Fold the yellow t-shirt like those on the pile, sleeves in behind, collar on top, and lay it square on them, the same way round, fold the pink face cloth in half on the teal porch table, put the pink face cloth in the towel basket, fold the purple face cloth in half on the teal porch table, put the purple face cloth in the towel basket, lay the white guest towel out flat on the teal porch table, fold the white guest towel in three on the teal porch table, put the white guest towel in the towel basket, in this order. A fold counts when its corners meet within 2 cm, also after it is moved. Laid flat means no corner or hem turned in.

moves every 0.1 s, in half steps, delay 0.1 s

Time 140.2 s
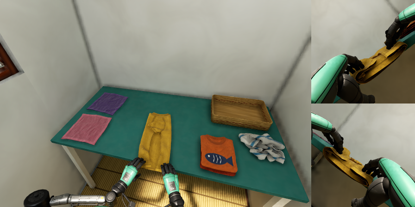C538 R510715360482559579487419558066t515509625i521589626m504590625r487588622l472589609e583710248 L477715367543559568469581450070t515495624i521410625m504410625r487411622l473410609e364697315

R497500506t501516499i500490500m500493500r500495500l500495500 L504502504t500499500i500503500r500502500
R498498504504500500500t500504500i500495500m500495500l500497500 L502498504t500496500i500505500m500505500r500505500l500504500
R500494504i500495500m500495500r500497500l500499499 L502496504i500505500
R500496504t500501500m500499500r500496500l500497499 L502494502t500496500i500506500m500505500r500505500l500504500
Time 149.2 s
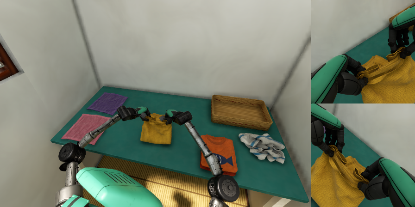C538 R517672422477596518486479597000t517544622i521560627m503557626r487550622l472551609e568666321 L487672427527596511463521409000t517452621i523440626m503442625r487448621l472446609e395667365

B533506500
B532505500
B531505500
B530505500
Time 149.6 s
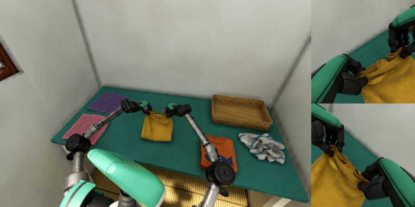C538 R520672438477596518486479597000t517544622i521560627m503557626r487550622l472551609e570666335 L489672443527596511463521409000t517452621i523440626m503442625r487448621l472446609e397667380

B528505499
B526504500
B524504500
B521504500
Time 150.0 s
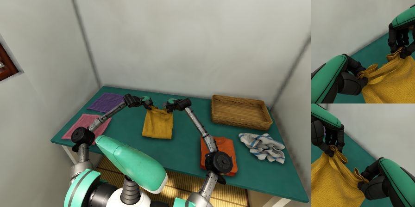C538 R521672448477596518486479597000t517544622i521560627m503557626r487550622l472551609e571666347 L491672453527596510463520409000t517452621i523440626m503442625r487448621l472446609e398667391

B517503500
B514502500
B511502500
B507501500
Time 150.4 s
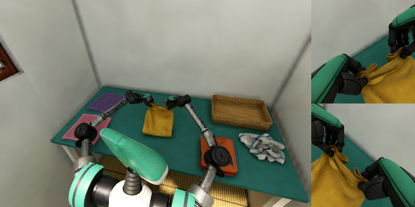C538 R522672454477596518486479597000t517544622i521560627m503557626r487550622l472551609e572665353 L492672460527596510463520409000t517452621i523440626m503442625r487448621l472446609e399667398

hold
hold
hold
hold
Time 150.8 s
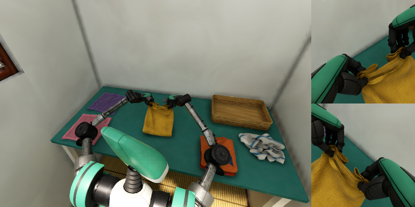C538 R522671455477596518486479597000t517544622i521560627m503557626r487550622l472551609e572665354 L492672460527596511463521409000t517452621i523440626m503442625r487448621l472446609e399667398

hold
hold
hold
R500502502 L500502500
R499508506498500500500 L502508504498500502500
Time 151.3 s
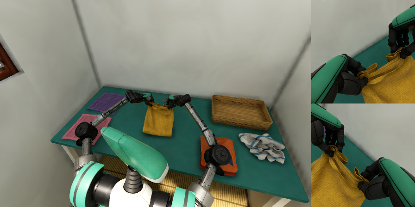C538 R522672455477596518486479597000t517544622i521560627m503557626r487550622l472551609e572666354 L492673460527596511463521409000t517452621i523440626m503442625r487448621l472446609e399667398

R501514510494500497500 L501514508496502504500
R501518512494498497500 L501518510496502504500
R501522514494498497500 L501524512496502504500
R501526516492498497500 L503526514493502505500
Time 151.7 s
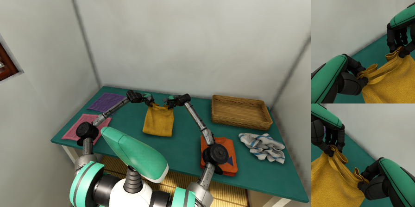C538 R522676458478597514485483597000t517544622i521559627m503557626r487550622l472551609e569666356 L492677462525597507461517409000t517452621i523440626m503442625r487448621l472446609e401668399

R502528518490498497500 L503528514491502507500
R503530516490500495500 L503530514493502505500
R503530514492500495500 L501530514493502505500
R501528514492498495500 L501530512493500505500
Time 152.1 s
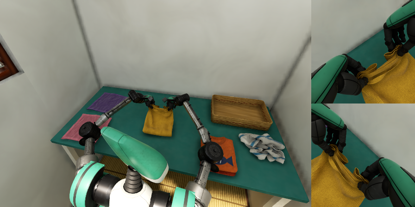C538 R523682461480598507484490598000t517544622i521559627m503557626r487550622l472551609e564667359 L492682465521598502460511409000t517452621i523440626m503442625r487448621l472446609e405670400

R501530514492498497500 L503530510493502507500
R501530514492498497500 L503532510491502507500
R503530512492498495500 L503530510491502507500
R501530512492498495500 L501530510491502507500
